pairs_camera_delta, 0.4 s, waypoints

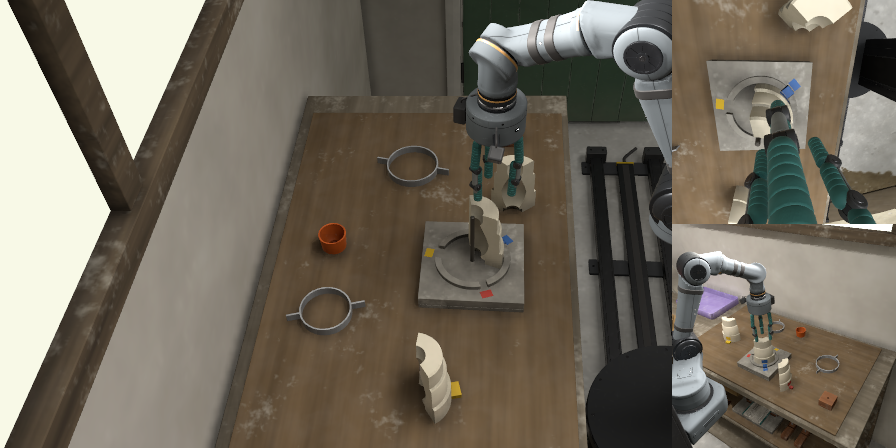R 289 -73 1467, 11 66 74, 81 -49 31, 56. Base. Camera 1290, -12 -66 -74

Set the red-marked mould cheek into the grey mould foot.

position x=+45 y=-70 z=+52 rotation rx=-3.2 ry=-17.8 rz=-20.2 grip=+1
